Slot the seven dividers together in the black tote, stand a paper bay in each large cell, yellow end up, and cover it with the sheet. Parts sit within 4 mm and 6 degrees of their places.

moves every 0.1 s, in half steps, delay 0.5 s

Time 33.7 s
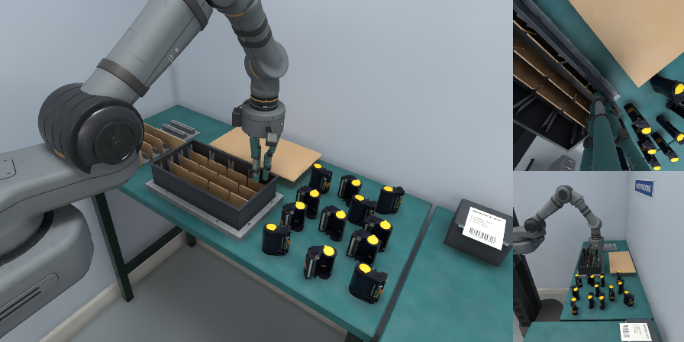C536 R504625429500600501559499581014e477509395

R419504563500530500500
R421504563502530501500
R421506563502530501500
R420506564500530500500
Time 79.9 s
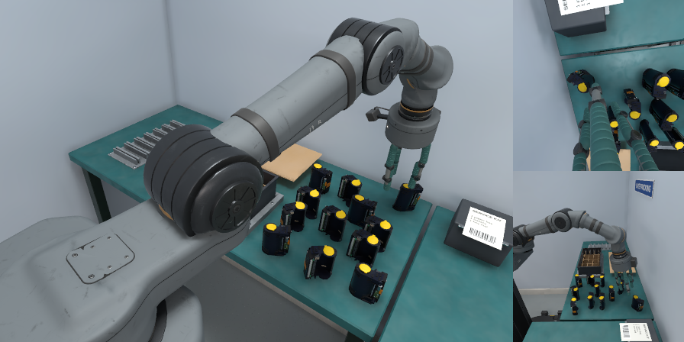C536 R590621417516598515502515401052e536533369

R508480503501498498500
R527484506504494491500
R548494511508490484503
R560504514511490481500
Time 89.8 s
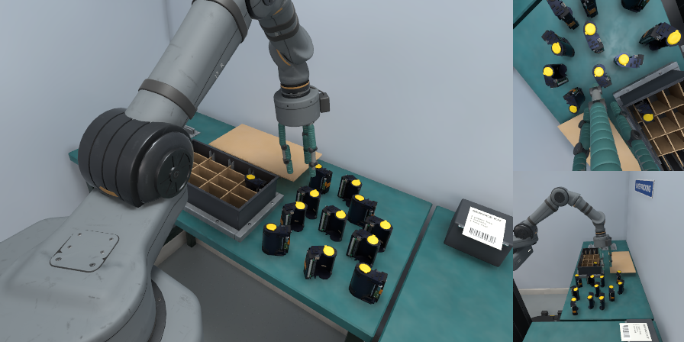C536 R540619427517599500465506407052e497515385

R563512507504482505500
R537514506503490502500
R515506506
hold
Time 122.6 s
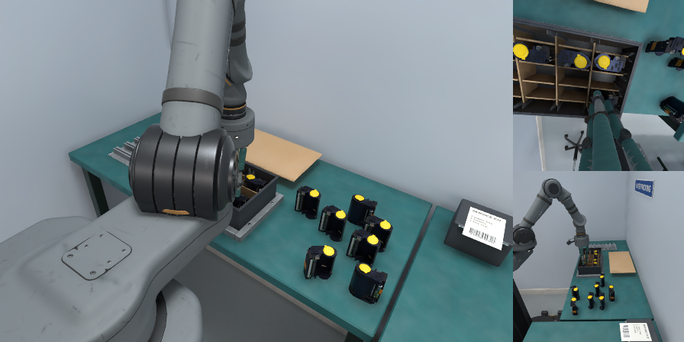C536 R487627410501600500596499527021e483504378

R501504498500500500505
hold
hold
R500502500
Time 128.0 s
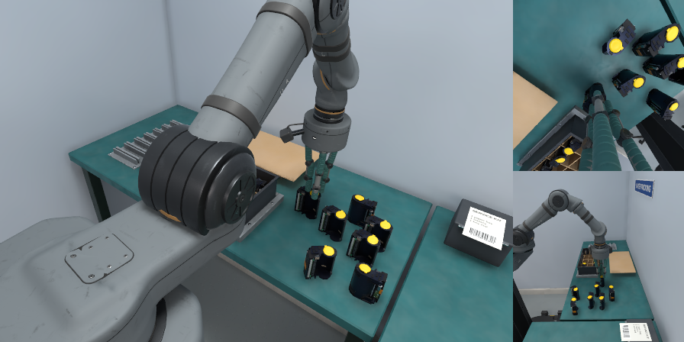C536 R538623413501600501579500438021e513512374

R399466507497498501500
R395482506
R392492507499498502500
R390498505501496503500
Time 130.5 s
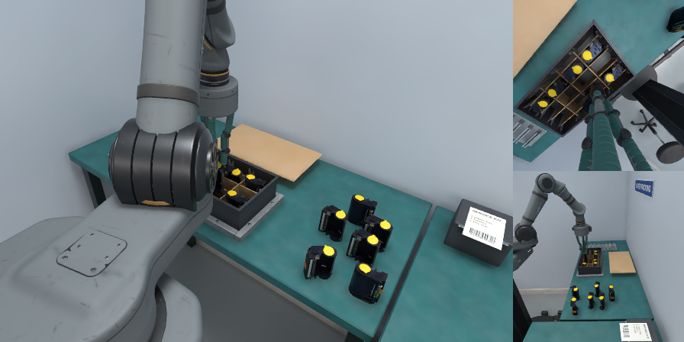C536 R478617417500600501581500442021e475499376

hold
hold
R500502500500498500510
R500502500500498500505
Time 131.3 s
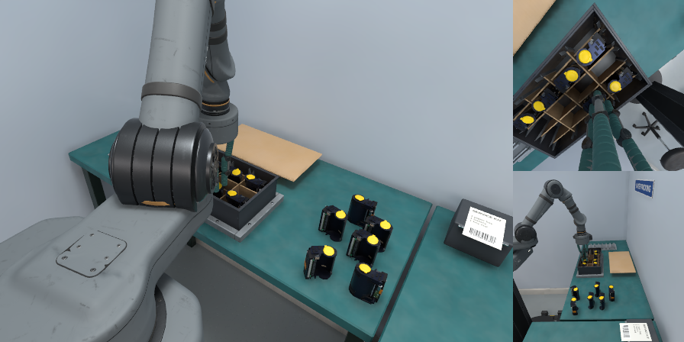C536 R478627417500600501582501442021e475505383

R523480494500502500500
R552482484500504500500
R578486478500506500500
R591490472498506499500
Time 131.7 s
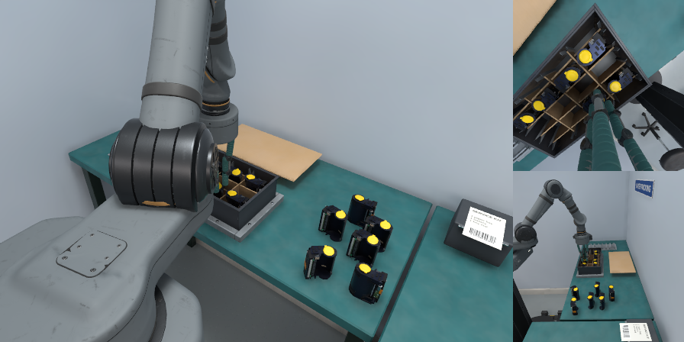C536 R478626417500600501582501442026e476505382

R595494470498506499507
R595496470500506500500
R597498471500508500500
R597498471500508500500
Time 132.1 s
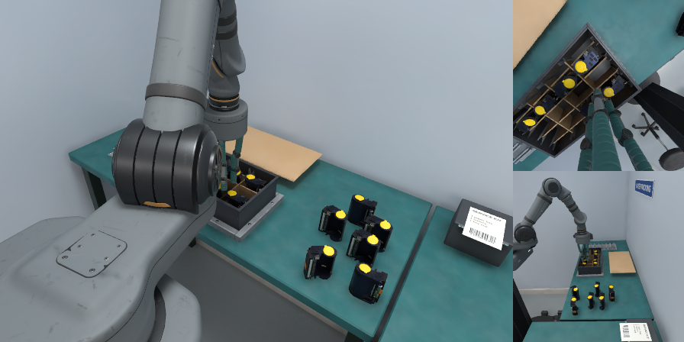C536 R490623413500600502580501440026e482502378

R596498473500506500500
R596498473498506499500
R597500471498506499500
R597500471500506500500
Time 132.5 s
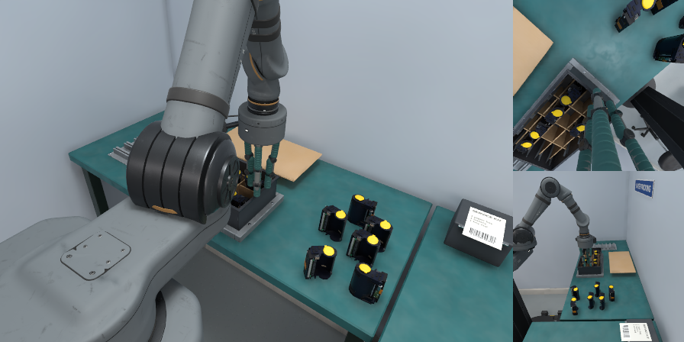C536 R511622406500600501577501436033e496502373

R591500472501506498500
R586498473501506498500
R569498479
R549500488500504500500
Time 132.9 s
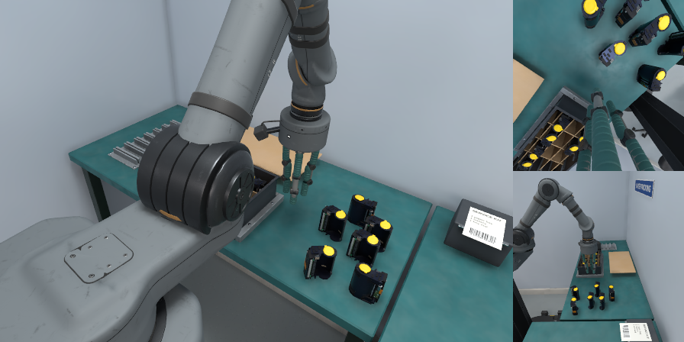C536 R529621401500600500574500433033e509504368

R526502494
R509500497
R503498499499500497500
hold
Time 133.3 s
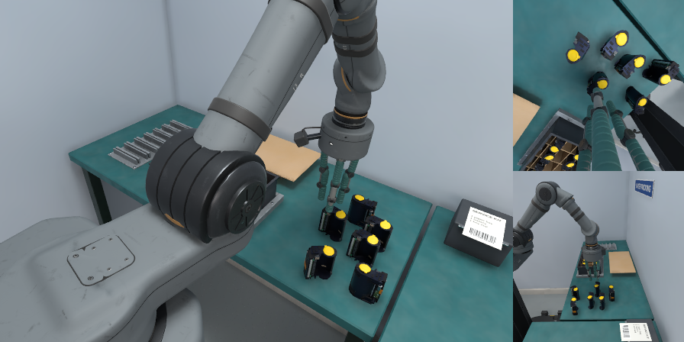C536 R548621395500600501572501430033e520507363

hold
hold
hold
hold
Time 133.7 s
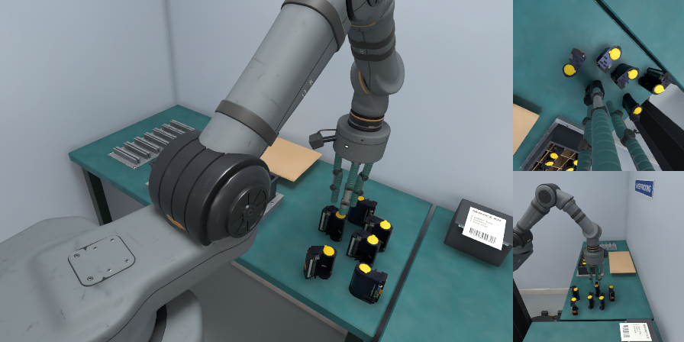C536 R551621394500600501571500429033e522508362

R500516500
R498530499
R498532499
R498526499
R500516500
hold
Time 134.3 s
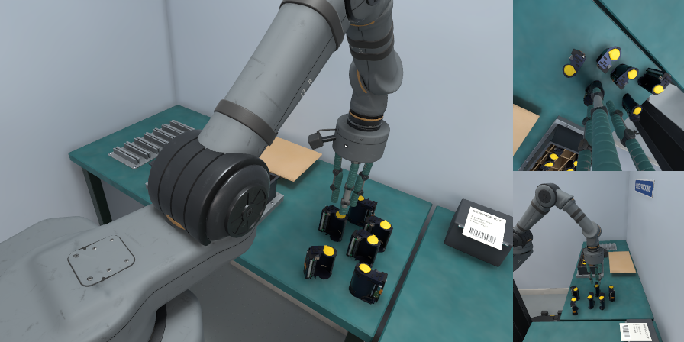C536 R551622394501600500571500429033e522509362

hold
R500504500501500498486
hold
hold
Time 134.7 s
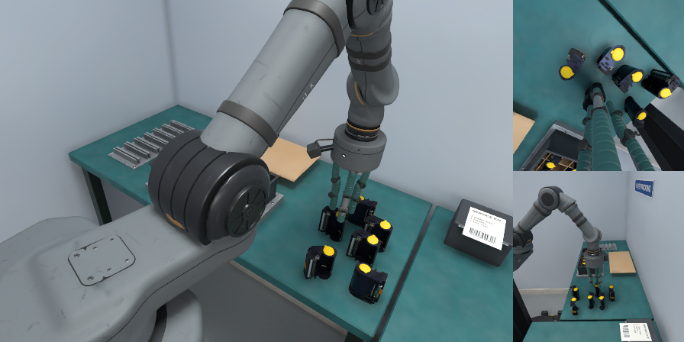C536 R551628394500600500571500429033e524512364

hold
hold
R500502500500500500495
hold
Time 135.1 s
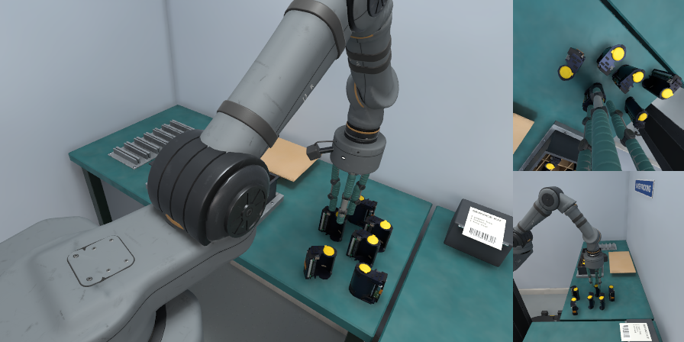C536 R551628394501600501571500429031e524511364

hold
hold
R500482500
R497458501
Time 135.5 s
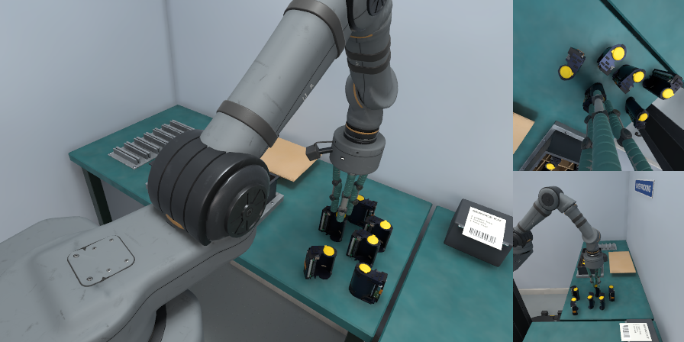C536 R551628394501600501570500429022e524511364

R484430506499498502508
R467414514499498502506
R447418522498498499500
R429434527498496499500
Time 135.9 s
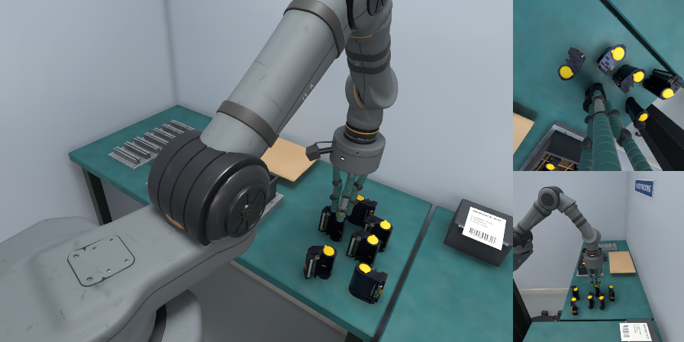C536 R551625394501600501570500429021e523510363

R414452531499494502500
R407466534499494502500
R403480536499494502500
R403490536499494502500
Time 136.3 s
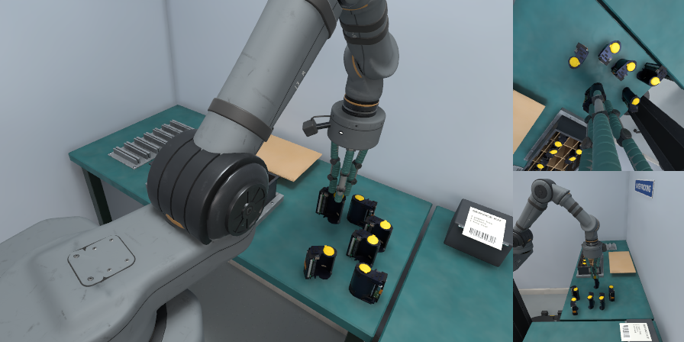C536 R542609397501600501571500430021e514501359

R403496536502494501500
R403500536502494501500
R403502536500494500500
R403504536499494502500
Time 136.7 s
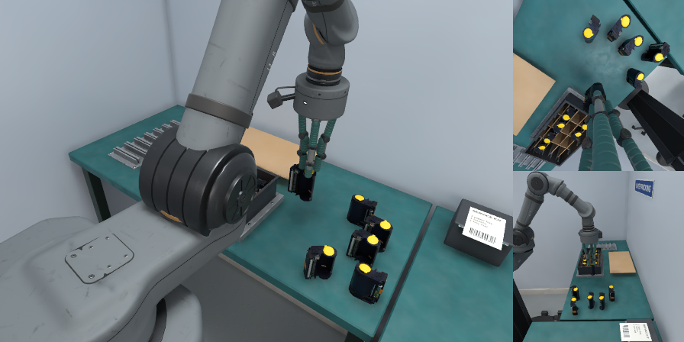C536 R522602405501600501575500433021e501496361

R403504536501494503500
R403502536502494501500
R403502536502494501500
R403504536502494501500
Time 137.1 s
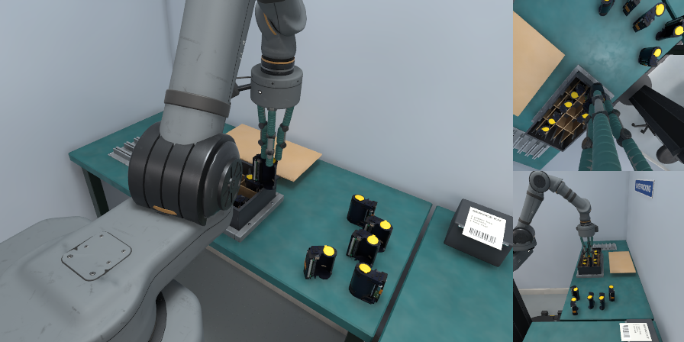C536 R501602413501600501578500437021e489495365

R407504534502494501500
R417502531
R439502522502496501500
R461502515
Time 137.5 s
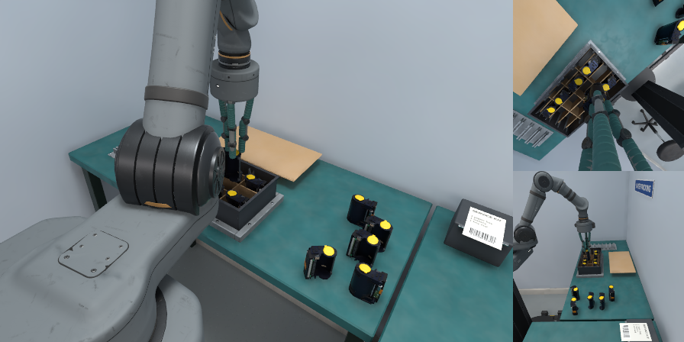C536 R483603419500600502580501440021e477496371

R483500508
hold
hold
R500500500
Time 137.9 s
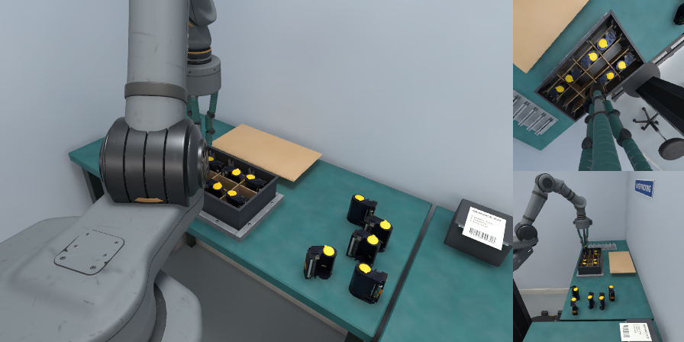C536 R465604426500600502582501443021e467498376

hold
hold
hold
R501518498
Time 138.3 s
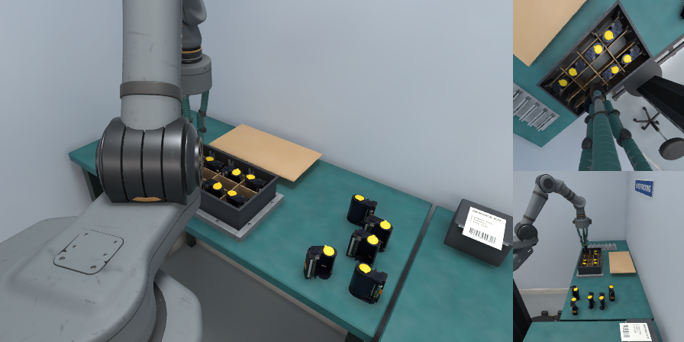C536 R463604427500600503582502443021e466498376

R501540498498500499500
R502560501
R501568503500500500500
R500570500
R501564498
R501550498
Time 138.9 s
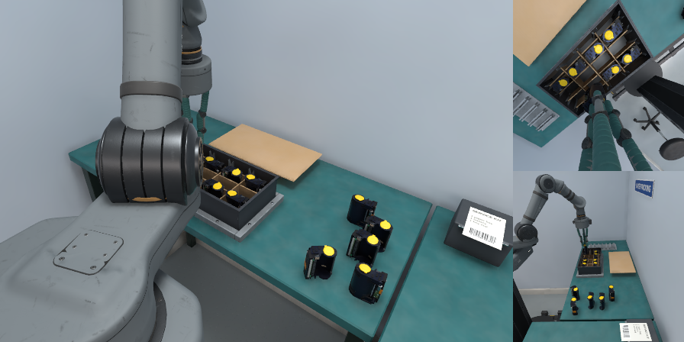C536 R463606427500600502582502443021e465500378

R500532500
R500516500
hold
hold
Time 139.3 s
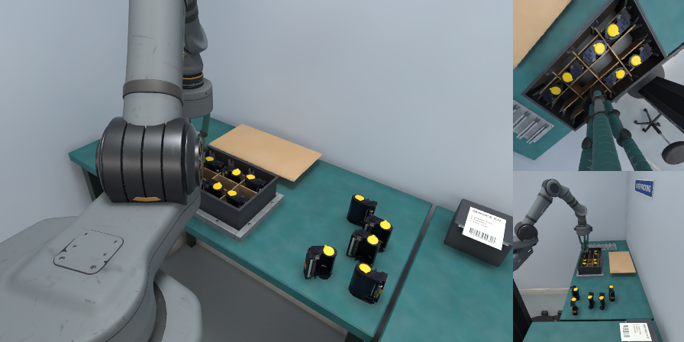C536 R463623427500600501582501443021e465507386

R500502500500500500510
R500502500500500500505
hold
hold
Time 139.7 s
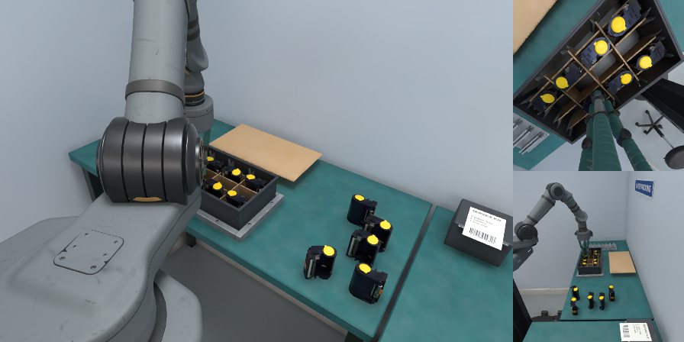C536 R463627427500600502582501443021e465509388

R501496498
R504484498500498500500
R514478500500488500500
R532480500500476500500
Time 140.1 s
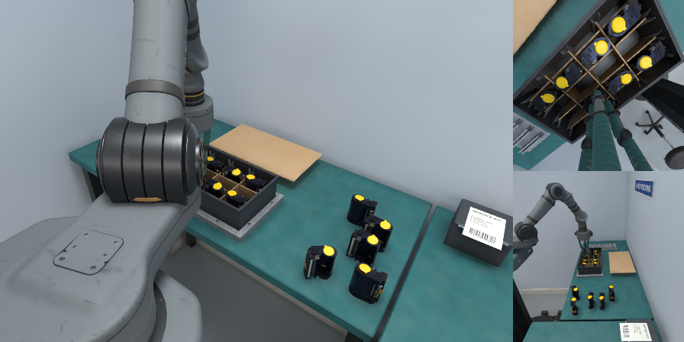C536 R463627427500600502582501443025e465509388

R546486500498468499500
R552490501498464499500
R552494501500462500500
R550496500500462500500
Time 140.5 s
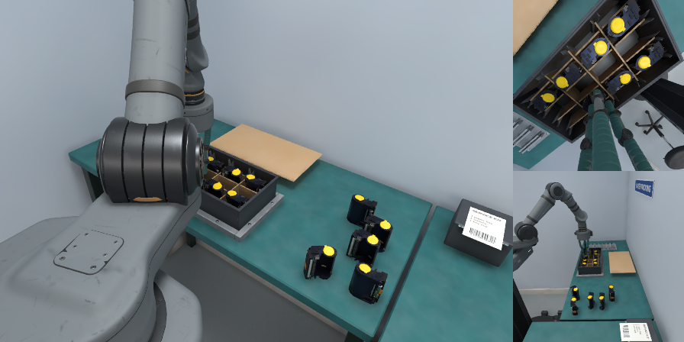C536 R464625427500600502583501445026e466507386

R550496500500462500500
R552496501498462499500
R553498500498462499500
R552498501500462500500
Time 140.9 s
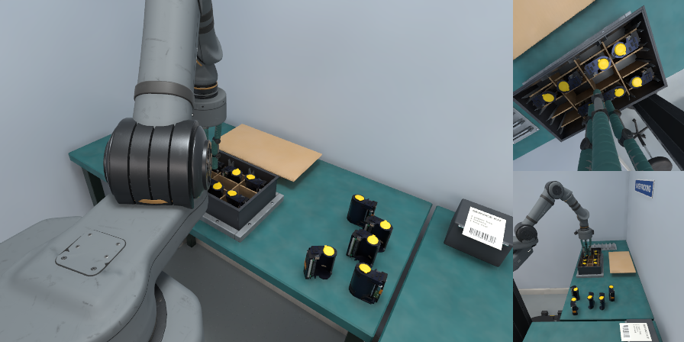C536 R474622427500600501594500466026e473507385

R549498499500462500500
R548498501501464498500
R540498501501470498500
R529498500500478500500
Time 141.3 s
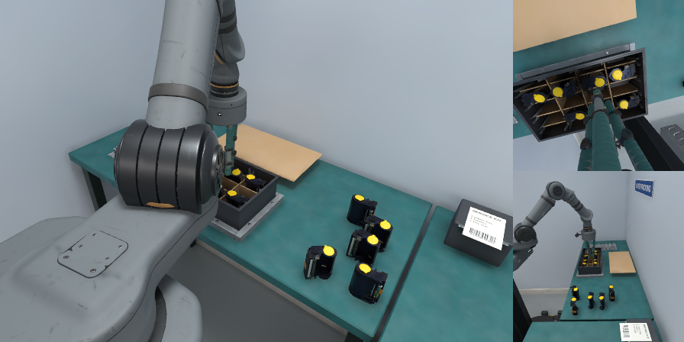C536 R486621427500600501600500498026e481508384

R517500500498488499500
hold
hold
hold
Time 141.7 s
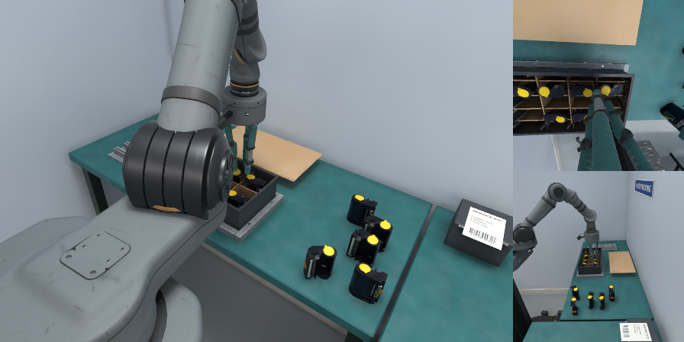C536 R495621427500600501598500522026e488509383

hold
hold
hold
hold
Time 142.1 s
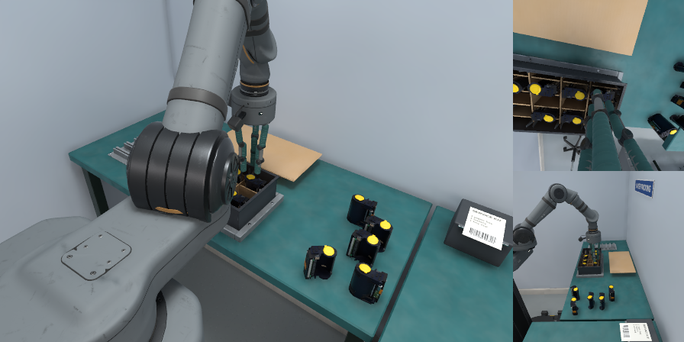C536 R499620427500600500596499530026e489509383

R500514500502498501500
R500528500
R501530498
R500524500
R500514500
hold
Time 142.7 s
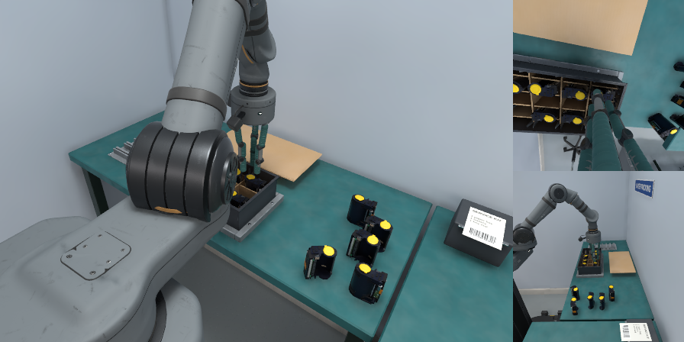C536 R498621427501600501596499530026e489510383

hold
R500502500500500500493
hold
hold
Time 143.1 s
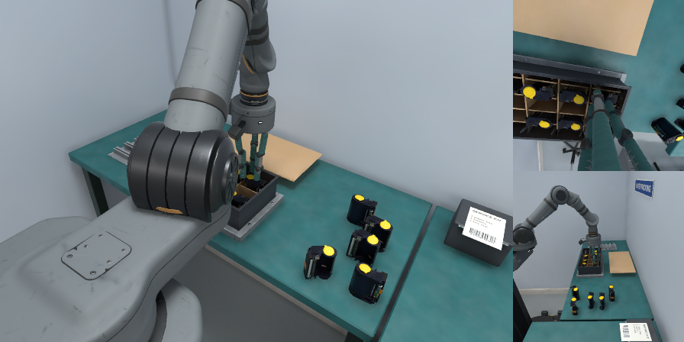C536 R498627427500600501595500530026e490512385

hold
R500500500499500502496
hold
hold
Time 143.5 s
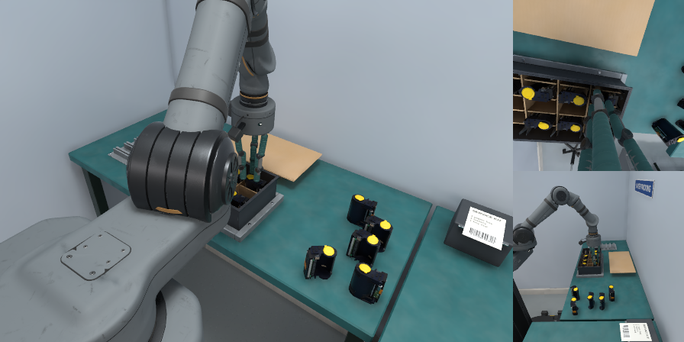C536 R498627427500600501595499530021e490513385

hold
R501496498
R501492498501502498500
R499492497501504498500
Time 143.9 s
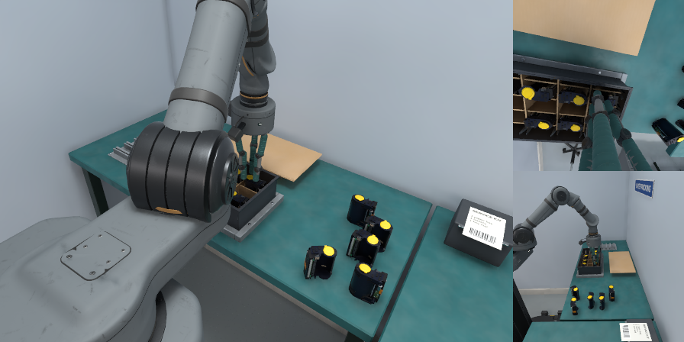C536 R498627427500600500595500530021e490513385

R498498496501504498500
R499506497
R500510500
hold
R500502500
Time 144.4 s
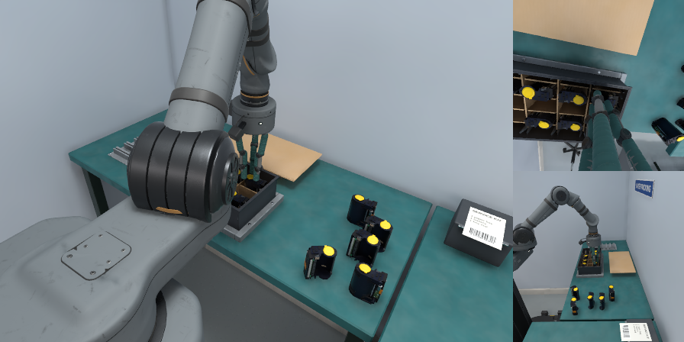C536 R499626427500600501596500529021e490512384

hold
hold
R500502500500502500510
R500502500502502501505
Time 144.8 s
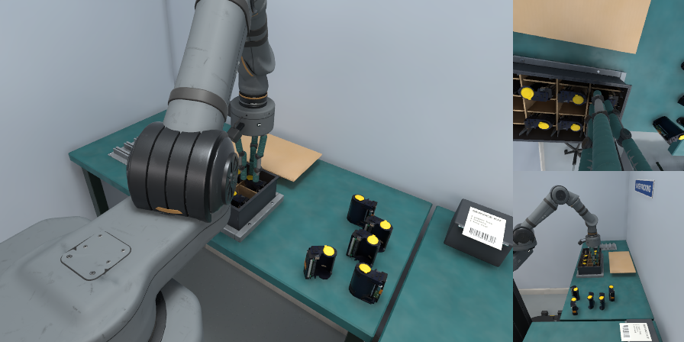C536 R498627426501600501596499528021e489512385

hold
R501504498499500502500
R502498497
R504486493
R517478475500502500500
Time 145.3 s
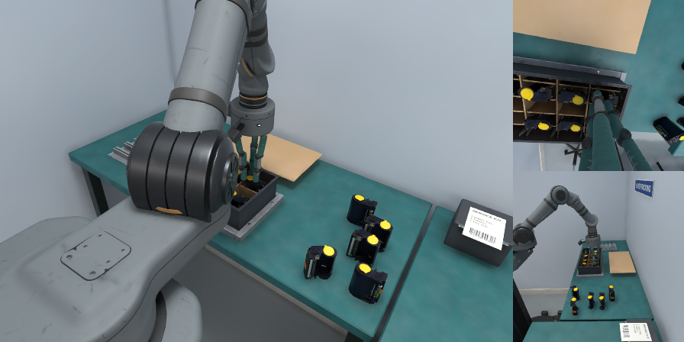C536 R498627426501600502596499527023e489512385

R536480447500504500500
R552486427500508500507
R559492417500510500500
R559494412500508500500
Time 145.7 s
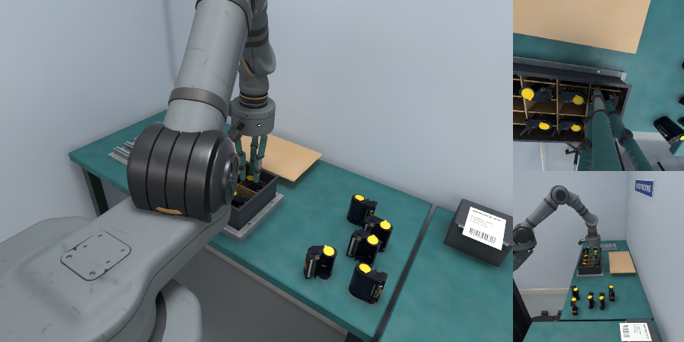C536 R499625426500600501596500527026e490511384

R560496411497508501500
R560496411497510501500
R562498412497510501500
R561498413498508499500
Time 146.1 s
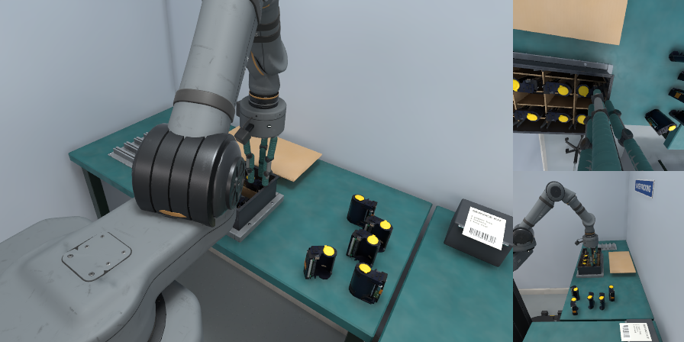C536 R509622412500600502597499522032e497504374

R559500412498508499500
R558500414498510499500
R556498417497510501500
R548498433499508502500
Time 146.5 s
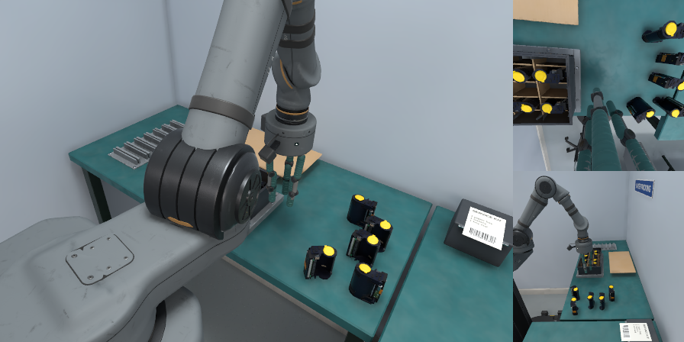C536 R522622392500600501599500516033e506500362

R532500452
R518500473498502499500
R507500490
hold
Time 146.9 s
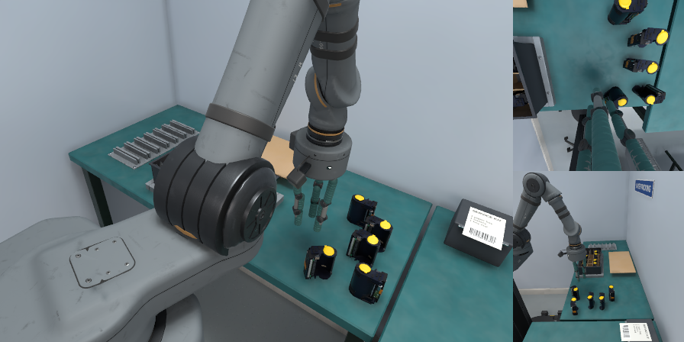C536 R533621376501600501600499510033e515497350

hold
hold
hold
hold
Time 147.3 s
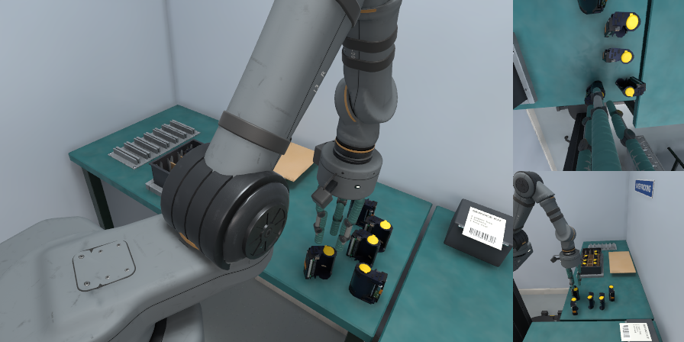C536 R539621367500600501600500507033e519497345

hold
R500516500
R500530500
R500534500
R500528500
R498514499
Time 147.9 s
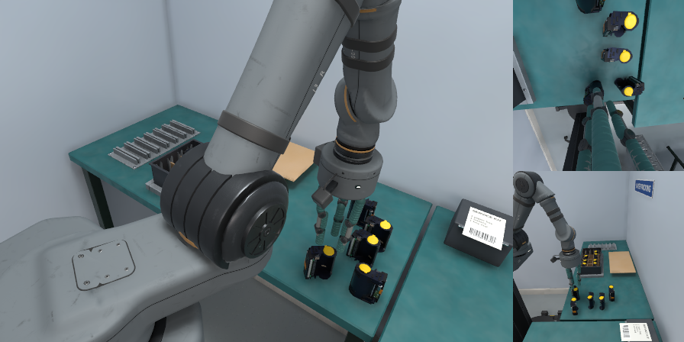C536 R539621367500600500600500507033e519497345

hold
R500504500501500498486
hold
R500502500500500500500
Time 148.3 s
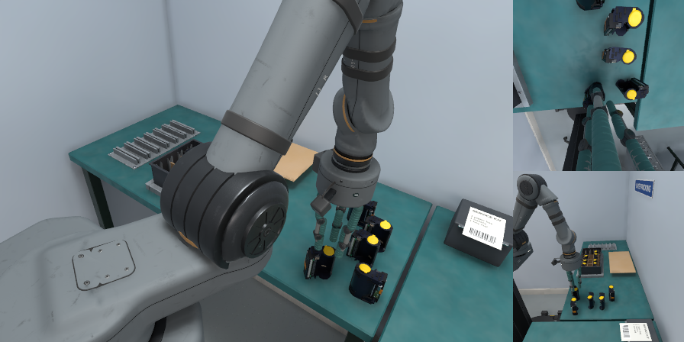C536 R539627367500600500600500507033e522501349

hold
hold
R501502498
R501502498500500500494
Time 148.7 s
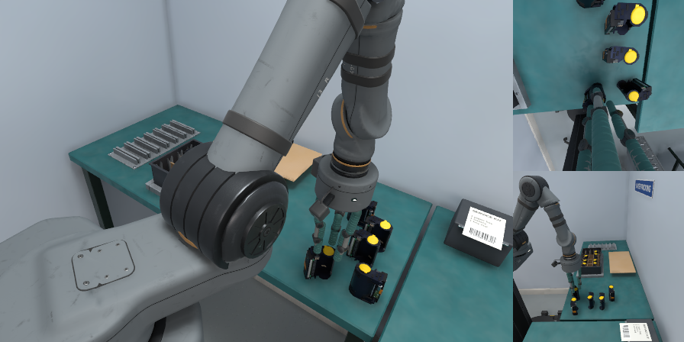C536 R539628367500600501600500507028e522501349

hold
hold
hold
hold
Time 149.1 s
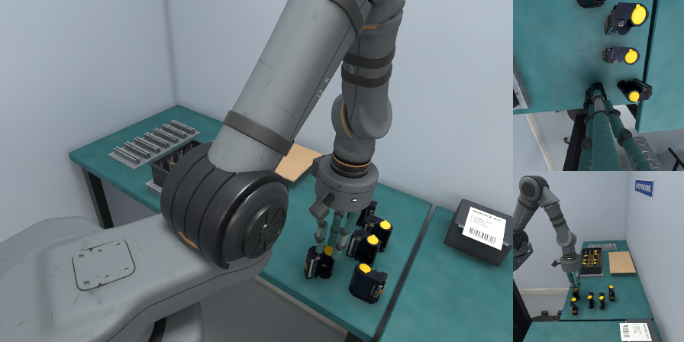C536 R539628367500600501600500507022e522501349

hold
R499480502
R494454506
R475432519500504500500
R456422533500510500507
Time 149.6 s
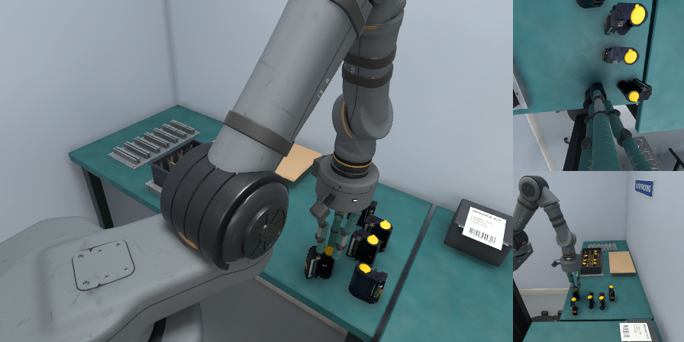C536 R539628367500600501600500507022e523501349

R439430548500514500506
R426446559499516502500
R417464565499518502500
R414474567499518502500
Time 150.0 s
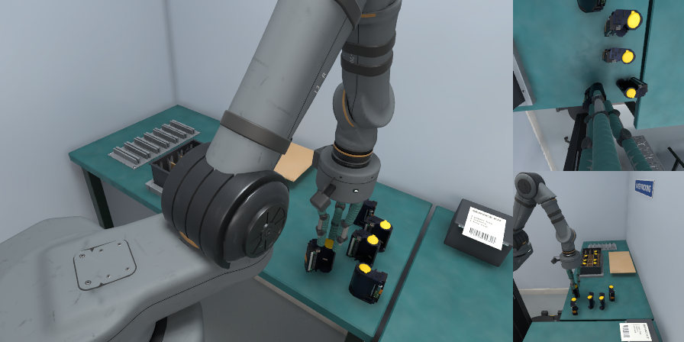C536 R536617369500600501600499505021e516496345

R414482567500518500500
R414488567502518501500
R414492567502518501500
R415492565501520503500
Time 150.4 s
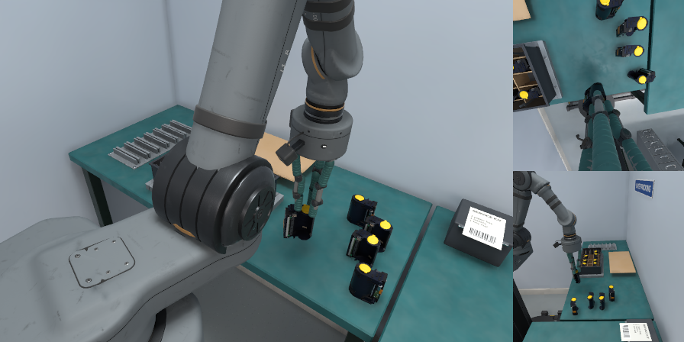C536 R522607380501600501600500494021e501490346

R414492567502520501500
R414494567502518501500
R414494567502518501500
R415494568502518501500
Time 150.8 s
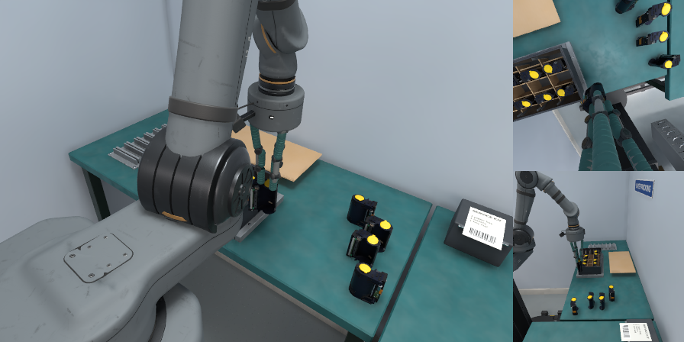C536 R503604394501600501598500480021e489490354

R415494565502518501500
R415496565502518501500
R414496567502520501500
R415498568502520501500
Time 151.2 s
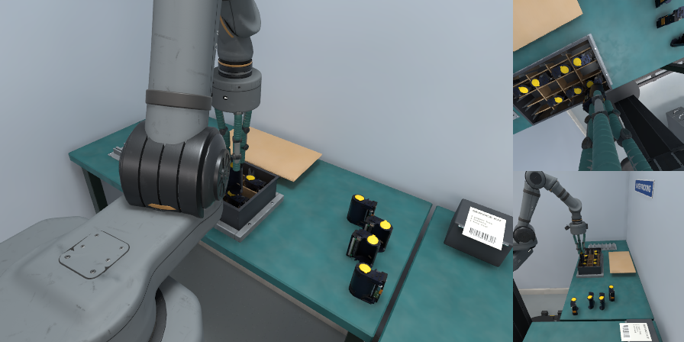C536 R482602411500600501593500464021e478492363

R419502563502518501500
R425506558502516501500
R445510542503512502500
R468512526502506501500
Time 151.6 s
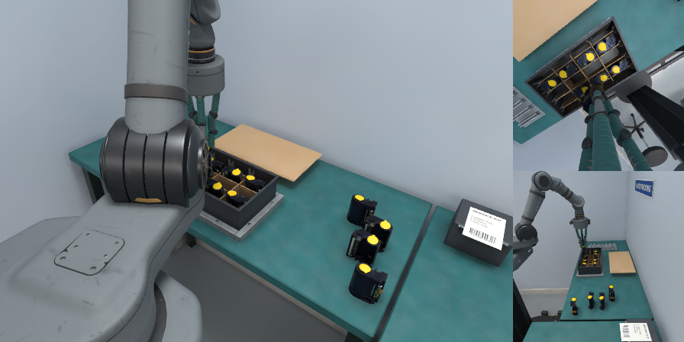C536 R466601424500600501588500453021e467496374

R487506513502502501500
hold
hold
R501500498
